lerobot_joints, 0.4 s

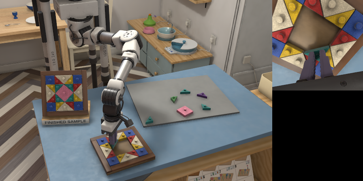R joints -32 102 107 76 73 77 -86, 849 -41 47, 0 0 -100, 71 -70 0, 11. Torso joints 678. Base. Camera 1786 -343 936, -77 33 -54, 39 92 1
{"j1.pos": -32.1, "j2.pos": 102.3, "j3.pos": 107.4, "j4.pos": 76.0, "j5.pos": 73.5, "j6.pos": 76.8, "j7.pos": -85.5, "grip.pos": 10, "t1.pos": 677.6, "forward.pos": 0.0, "left.pos": 0.0, "turn_left.pos": 0.0}

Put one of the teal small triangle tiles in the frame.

{"j1.pos": -31.9, "j2.pos": 101.7, "j3.pos": 107.9, "j4.pos": 76.5, "j5.pos": 74.1, "j6.pos": 75.9, "j7.pos": -86.1, "grip.pos": 24, "t1.pos": 677.6, "forward.pos": 0.0, "left.pos": 0.1, "turn_left.pos": 0.0}
